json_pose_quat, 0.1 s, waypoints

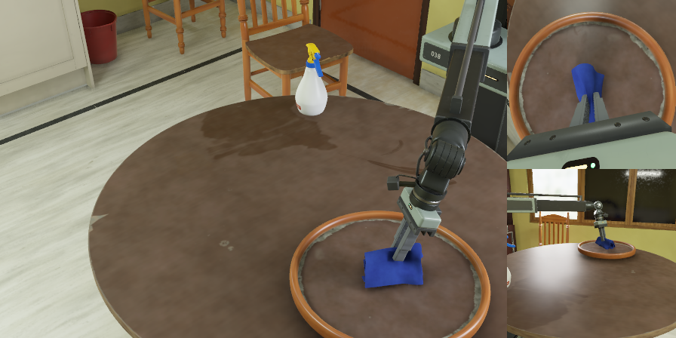R 841 393 100, 26 -15 -95, -49 -87 0, 12. Camera 1758 1065 1145, -49 -64 -59, -78 63 -3
{"arm": {"position": [0.841, 0.393, 0.100], "rotation": [0.038, 0.957, -0.248, 0.145], "gripper": 0.012}}

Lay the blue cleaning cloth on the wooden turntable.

{"arm": {"position": [0.840, 0.394, 0.065], "rotation": [0.036, 0.956, -0.249, 0.153], "gripper": 0.006}}
